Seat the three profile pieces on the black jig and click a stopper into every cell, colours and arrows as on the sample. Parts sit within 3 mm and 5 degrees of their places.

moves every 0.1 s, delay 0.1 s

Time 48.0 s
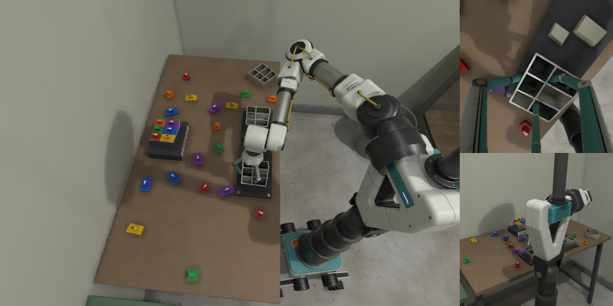C560 R525760372501600500600499490055t500460699i527515699m473515698e571665447

R501502499
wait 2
R501501499500500500500t500513498i494491498m507490498
R501500499t500499500i500500501m500500501
R501499499i501500500m499500500
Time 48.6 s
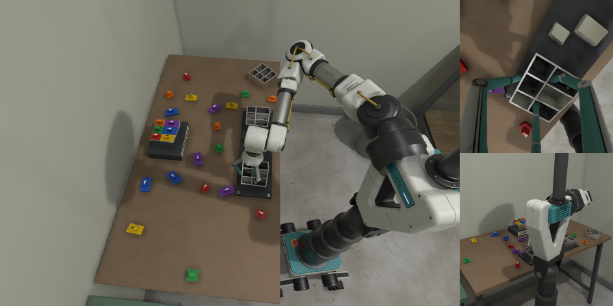C560 R525761372500600500600500490056t500460699i527515699m473515699e571665447

R501497499t500499500i501500500m498500500
R501490499t500499500i502500500m498501500
R501482499t500498500i503501500m498501500
R501473501500502500500t500492500i512507500m488507500
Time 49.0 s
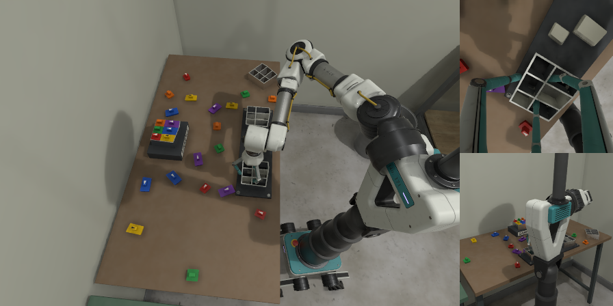C560 R525758372500600500600500490062t500457699i530517699m470517699e572664447

R502471505500506500500i514508500m486508500
R504477517500519500500t500497500i509506500m491505500
R506487531500533500500t500502500i502501500m498501500
R508494545500546500500
